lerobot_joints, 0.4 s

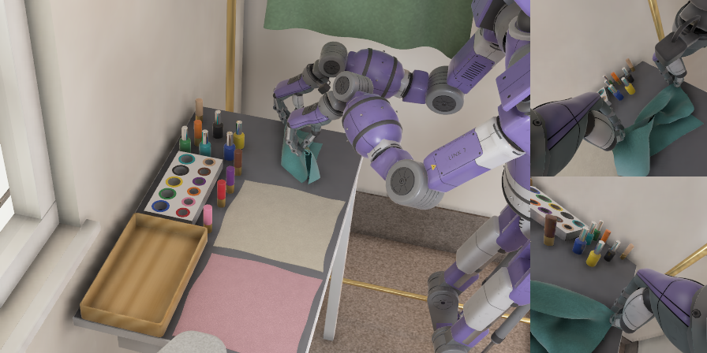R joints 31 17 3 91 11 -68 7, 526 -311 35, 0 0 -100, 99 -17 0, 0, tips 15 34 124, 20 49 125, 4 47 125, -13 47 121. L joints 55 -2 -60 87 4 -84 52, 476 -123 93, -1 0 -100, -99 16 1, 0, tips 18 -48 121, 19 -60 126, 4 -52 124, -12 -50 122. Torso joints 495. Base. Camera 477 1466 1281, 4 -78 -63, -100 -9 4
{"right_j1.pos": 30.6, "right_j2.pos": 16.7, "right_j3.pos": 3.3, "right_j4.pos": 90.6, "right_j5.pos": 11.4, "right_j6.pos": -68.3, "right_j7.pos": 6.8, "right_grip.pos": 0, "right_thumb_x.pos": 15.5, "right_thumb_y.pos": 33.8, "right_thumb_z.pos": 123.9, "right_index_x.pos": 20.0, "right_index_y.pos": 49.0, "right_index_z.pos": 125.0, "right_middle_x.pos": 4.3, "right_middle_y.pos": 47.1, "right_middle_z.pos": 125.1, "right_ring_x.pos": -12.7, "right_ring_y.pos": 47.4, "right_ring_z.pos": 121.1, "left_j1.pos": 55.3, "left_j2.pos": -1.6, "left_j3.pos": -60.3, "left_j4.pos": 86.8, "left_j5.pos": 3.7, "left_j6.pos": -84.4, "left_j7.pos": 52.5, "left_grip.pos": 0, "left_thumb_x.pos": 17.6, "left_thumb_y.pos": -47.8, "left_thumb_z.pos": 120.8, "left_index_x.pos": 19.3, "left_index_y.pos": -60.4, "left_index_z.pos": 126.4, "left_middle_x.pos": 3.8, "left_middle_y.pos": -51.6, "left_middle_z.pos": 123.6, "left_ring_x.pos": -12.4, "left_ring_y.pos": -49.9, "left_ring_z.pos": 121.8, "t1.pos": 494.9, "forward.pos": 0.0, "left.pos": 0.0, "turn_left.pos": 0.0}

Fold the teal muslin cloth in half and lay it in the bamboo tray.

{"right_j1.pos": 32.0, "right_j2.pos": 17.5, "right_j3.pos": 3.6, "right_j4.pos": 88.5, "right_j5.pos": 12.4, "right_j6.pos": -67.6, "right_j7.pos": 5.9, "right_grip.pos": 0, "right_thumb_x.pos": 16.1, "right_thumb_y.pos": 44.1, "right_thumb_z.pos": 121.1, "right_index_x.pos": 19.7, "right_index_y.pos": 41.7, "right_index_z.pos": 122.1, "right_middle_x.pos": 4.6, "right_middle_y.pos": 43.4, "right_middle_z.pos": 123.1, "right_ring_x.pos": -12.7, "right_ring_y.pos": 47.3, "right_ring_z.pos": 121.1, "left_j1.pos": 57.4, "left_j2.pos": -1.5, "left_j3.pos": -64.7, "left_j4.pos": 83.6, "left_j5.pos": 5.3, "left_j6.pos": -81.5, "left_j7.pos": 56.6, "left_grip.pos": 0, "left_thumb_x.pos": 18.7, "left_thumb_y.pos": -66.8, "left_thumb_z.pos": 110.8, "left_index_x.pos": 19.7, "left_index_y.pos": -38.3, "left_index_z.pos": 117.2, "left_middle_x.pos": 4.3, "left_middle_y.pos": -45.9, "left_middle_z.pos": 120.6, "left_ring_x.pos": -12.4, "left_ring_y.pos": -49.8, "left_ring_z.pos": 121.8, "t1.pos": 494.5, "forward.pos": 0.0, "left.pos": 0.0, "turn_left.pos": 0.0}
